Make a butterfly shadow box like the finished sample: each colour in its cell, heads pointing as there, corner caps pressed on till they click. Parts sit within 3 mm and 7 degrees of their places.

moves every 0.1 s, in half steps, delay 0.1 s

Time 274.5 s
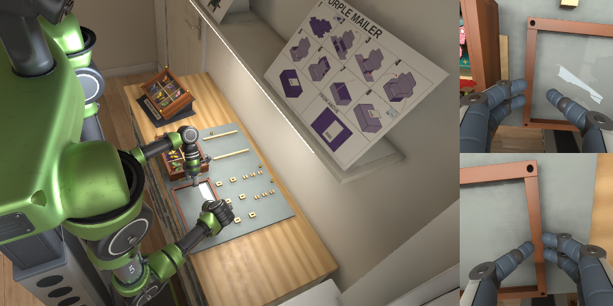C549 R509790399500600500541500409009t500489645i512515646m488515646e458725319 L487782450500600500541501409025t500522645i512480646m488480646e409725417

R501500494m500483493
R504500488 L496500498
R506500483 L496510498
R507500481 L497520496
R505500485 L497528496498500499500
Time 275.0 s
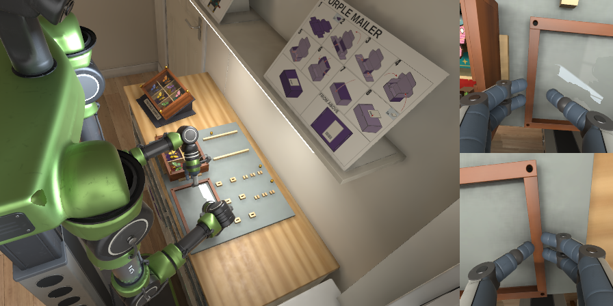C549 R510790398500600500541500409008t500489645i512514646m488514646e458725319 L487783450500600500541500409025t500522645i512480646m488480646e408725417

R504500488 L497532496
L498530499
L498528499
L500518500
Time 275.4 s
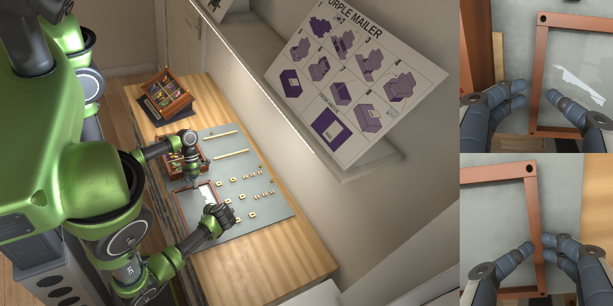C549 R511790396500600500541500409008t500489645i512514646m488514646e457725318 L486788449500600499541500409025t500522645i512480646m488480646e408725417

L499510497
hold
hold
hold
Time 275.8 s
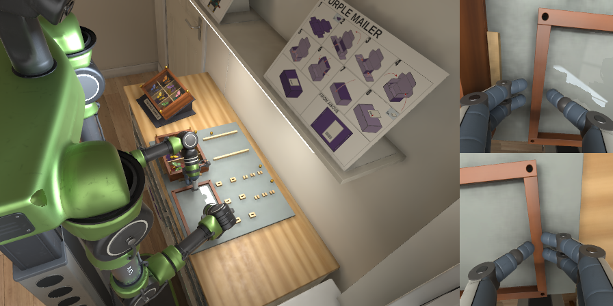C549 R511790396500600500541500409008t500489644i512514646m488514646e457725318 L487790449500600500541500409025t500522645i512480646m488480646e409725417

Lt500497500i500503500m500503500
Lt500496500m500504500
Li500504500m500504500
Lt500496500i500504500m500504500
Lt500496500m500504500
